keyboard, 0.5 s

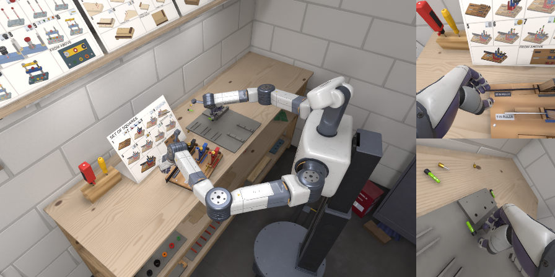R 29 1200 1437, 9 100 -2, 26 0 97, 11, tips 15 28 124, 15 66 125, 6 43 74, -10 40 66, -21 39 60. L -185 1105 950, 27 91 32, 96 -24 -11, 18, tips 15 -31 124, 21 -64 125, 4 -63 125, -12 -64 122, -27 -66 110. Base. Camera 1253, 0 70 72, 100 1 0

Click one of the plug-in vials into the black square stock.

R> a5 f24 w2 e1 j1
